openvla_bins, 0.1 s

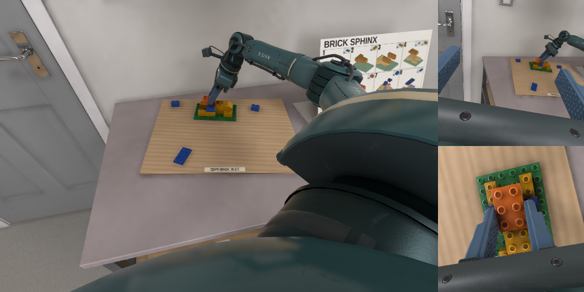R -27 -176 741, -45 59 67, 7 -72 69, 30. L -369 72 12, 10 -67 73, 99 11 -4, 110. Base. Head -44 47. Camera 493, 0 -69 -73

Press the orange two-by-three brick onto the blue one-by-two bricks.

128 128 128 128 128 128 50 128 128 128 128 128 128 255 128 128 128 128 128
